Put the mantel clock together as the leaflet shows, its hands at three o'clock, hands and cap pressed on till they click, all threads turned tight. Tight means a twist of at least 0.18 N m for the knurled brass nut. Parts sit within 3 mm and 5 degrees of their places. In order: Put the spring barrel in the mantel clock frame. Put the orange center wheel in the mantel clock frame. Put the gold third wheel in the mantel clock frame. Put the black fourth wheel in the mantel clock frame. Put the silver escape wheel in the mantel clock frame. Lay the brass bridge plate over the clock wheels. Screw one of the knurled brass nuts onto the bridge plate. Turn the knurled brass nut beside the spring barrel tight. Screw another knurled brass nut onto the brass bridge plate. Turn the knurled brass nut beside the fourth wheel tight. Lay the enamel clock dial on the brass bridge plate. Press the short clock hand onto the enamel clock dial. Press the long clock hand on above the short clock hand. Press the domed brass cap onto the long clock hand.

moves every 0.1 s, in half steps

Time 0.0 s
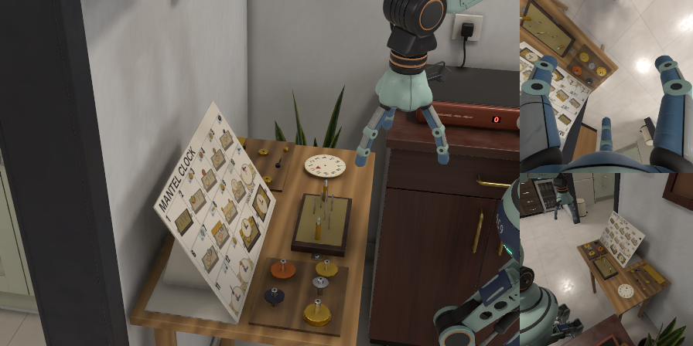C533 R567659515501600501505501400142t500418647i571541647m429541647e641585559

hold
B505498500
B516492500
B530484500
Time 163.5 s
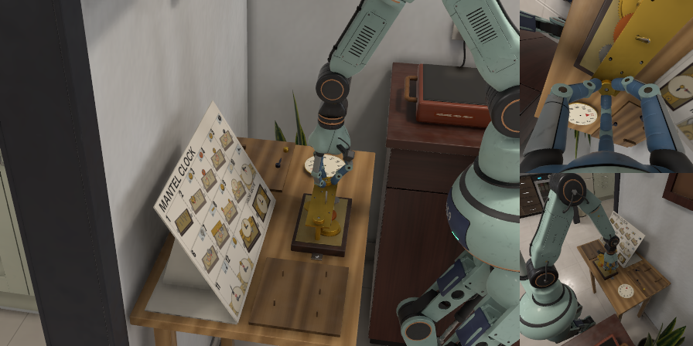C533 R548731596500600500402500518018t500483646i515509646m485508646e593594587

R498498501500552500500
R498496501498550501500
R498498501498550501500
R497498500500550500500
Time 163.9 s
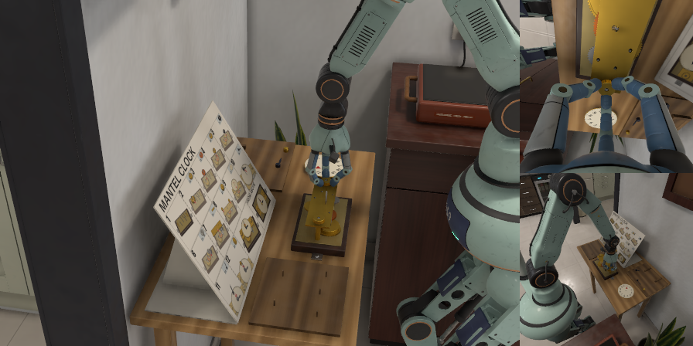C533 R548731596500600500415500553018t500483646i515509646m485508646e593594587

R497496500500550500500
R498498501500548500500
R498498501500550500500
R498496501500550500500
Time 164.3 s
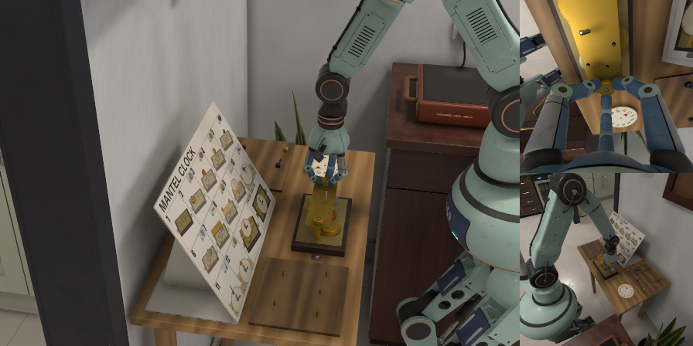C533 R548731596500600500441500580018t500483646i515508646m485508646e593594587

R498496501498550501500
R498498501498550501500i473487481
R498498501500548500500
R498496501500548500500
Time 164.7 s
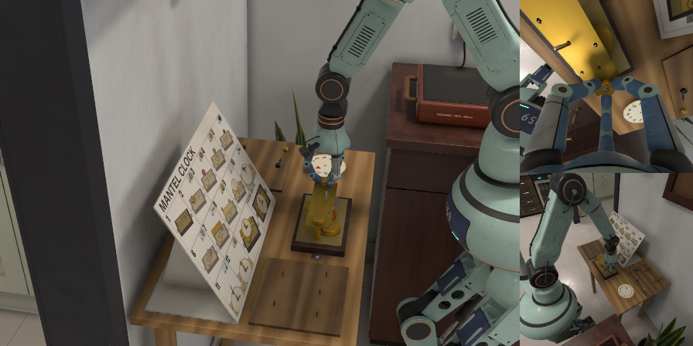C533 R548731595500600500474500597018t500483646i515508646m486509646e593594587

R498496501500536500500
R498498501500524500500
R500500500500500500500
Ri472488481m525482481
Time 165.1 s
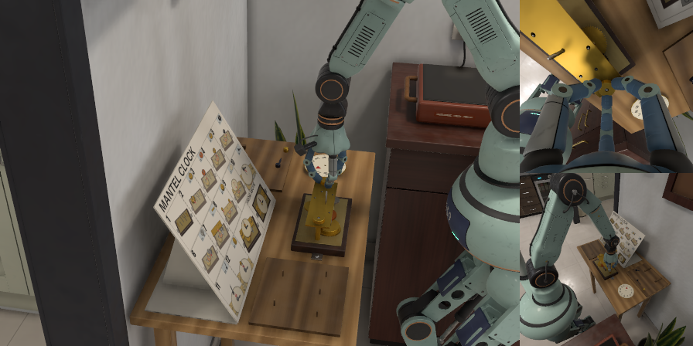C533 R548731595500600500484500599018t500483646i515508646m486509646e593594587

hold
hold
hold
R500500500500508500500
R500500500500516500500
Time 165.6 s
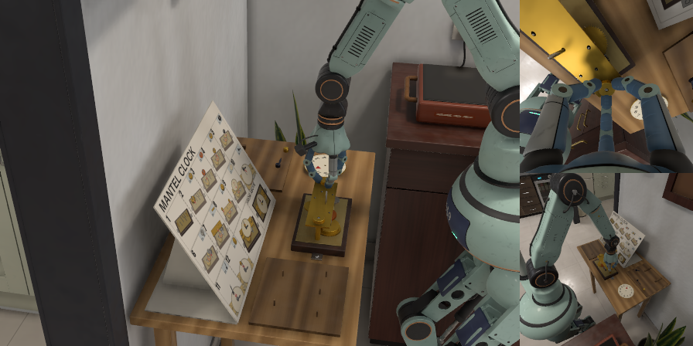C533 R548731595500600500486500599018t500483646i515508646m486509646e593594587

R500498500500518500500
R500498500500518500500
R500500500500518500500
R500500500500520500500
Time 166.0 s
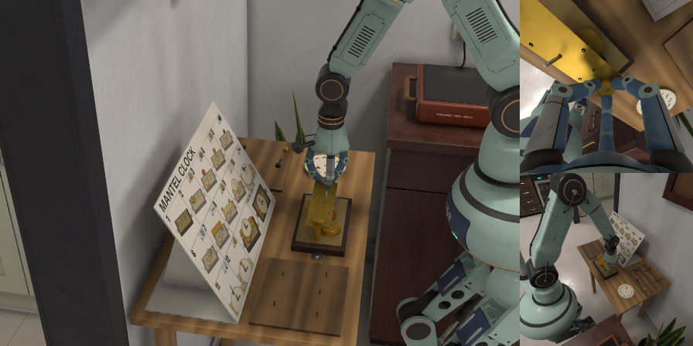C533 R548731595500600500499500600018t500483646i516508646m486509646e593594587

R500498500500520500500
R500498500500518500500
R498500501500514500500i471489481m524481481
R498500501500510500500
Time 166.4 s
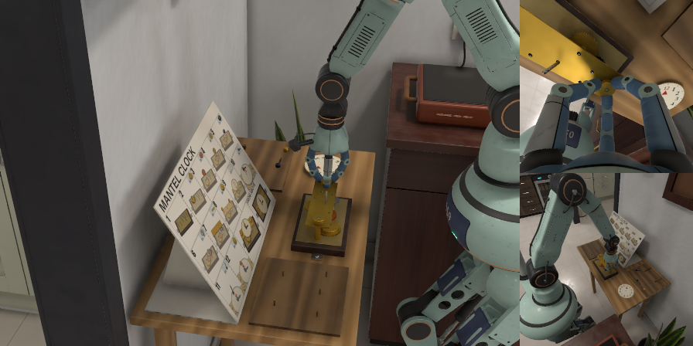C533 R548731595501600500511500599018t500483646i516507646m486510646e593594587

R500498500500508500500
R500498500500508500500i470490481m523480481
R498500501500508500500
R498500501500508500500
